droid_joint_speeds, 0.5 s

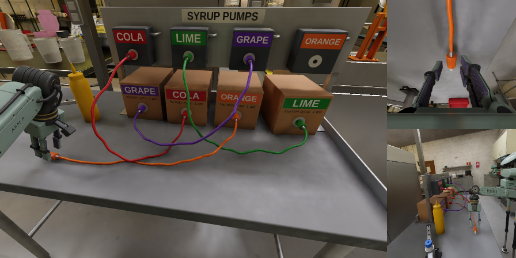R joints -96 104 81 76 -81 -95 -71, 543 581 47, -1 38 -93, -100 -3 0, 40. Torso joints 599. Camera 241 22 429, 79 20 -57, 25 -97 0

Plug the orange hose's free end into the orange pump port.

[-0.01, -0.05, 0.04, 0.05, 0.03, 0.04, -0.05, 0.67, 0.000]
